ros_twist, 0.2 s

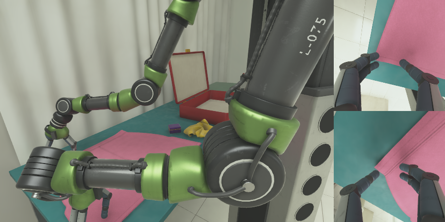R 619 -411 45, 0 0 -100, -100 3 0, 44, tips 0 -31 145, 12 30 147, -12 30 147. L 441 -6 44, 0 0 -100, -62 -79 0, 45, tips 0 31 145, 12 -30 147, -12 -30 147. Base. Camera 332 381 473, -24 -91 -33, -96 27 -4

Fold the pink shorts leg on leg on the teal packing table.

right_twist: {linear: {x: -0.003, y: -0.001, z: -0.051}, angular: {x: -0.01, y: 0.00, z: 0.08}}
right_gripper: {position: 0.044}
right_thumb: {thumb_x: 0.000, thumb_y: 0.000, thumb_z: 0.000}
right_index: {index_x: 0.000, index_y: 0.000, index_z: 0.000}
right_middle: {middle_x: 0.000, middle_y: 0.000, middle_z: 0.000}
left_twist: {linear: {x: -0.002, y: -0.005, z: -0.052}, angular: {x: 0.03, y: -0.03, z: -0.04}}
left_gripper: {position: 0.045}
left_thumb: {thumb_x: 0.000, thumb_y: 0.000, thumb_z: 0.000}
left_index: {index_x: 0.000, index_y: 0.000, index_z: 0.000}
left_middle: {middle_x: 0.000, middle_y: 0.000, middle_z: 0.000}
cmd_vel: {linear: {x: 0.000, y: 0.000}, angular: {z: 0.00}}
